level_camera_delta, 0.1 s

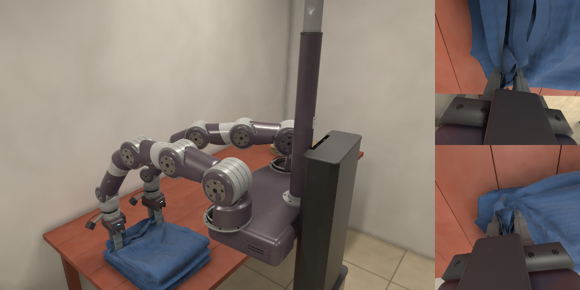R -271 818 1180, 3 100 -3, 79 -4 -62, 26. L -397 819 1037, 3 100 -2, 67 -4 -74, 26. Base. Camera 1690, -1 38 93, 100 2 0

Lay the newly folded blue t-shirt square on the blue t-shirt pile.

R494497504503500503499 L495498505503500503499 B500500500
